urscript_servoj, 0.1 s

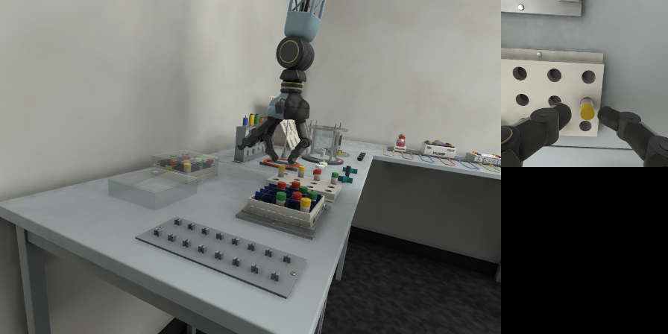R joints 16 63 1 110 -9 7 -7, 606 -150 88, 0 -1 -100, 100 1 0, 29, tips 0 -27 175, 30 125 157, 0 25 178, -30 125 157. Torso joints 788. Camera 352 608 235, 41 -88 -23, -89 -44 9
servoj([0.2814, 1.0987, 0.0175, 1.9147, -0.1624, 0.1283, -0.1192])
rq_move(207)
set_thumb([0.000, -0.027, 0.175])
set_index([0.030, 0.125, 0.157])
set_middle([0.000, 0.025, 0.178])
set_ring([-0.030, 0.125, 0.157])
set_torso([0.788])

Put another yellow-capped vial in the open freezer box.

servoj([0.3014, 1.1377, 0.0188, 1.8744, -0.1703, 0.1300, -0.1325])
